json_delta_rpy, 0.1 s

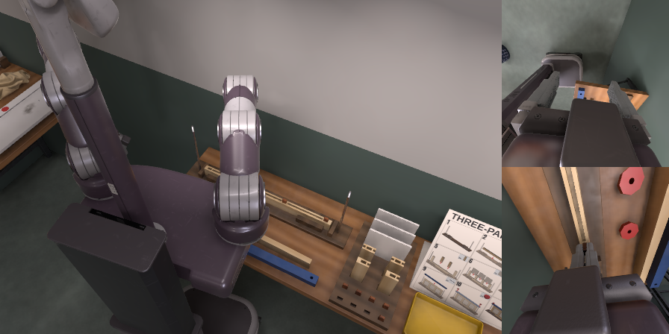R 421 -54 80, 1 0 -100, -99 17 0, 7. L 270 374 203, -1 -1 -100, 99 -17 -1, 94. Base. Camera -400 -393 1276, 58 22 -78, 34 -94 -2

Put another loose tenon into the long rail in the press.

{"right": {"position": {"x": 0.4, "y": -0.2, "z": -2.7}, "grip": 0.00}}
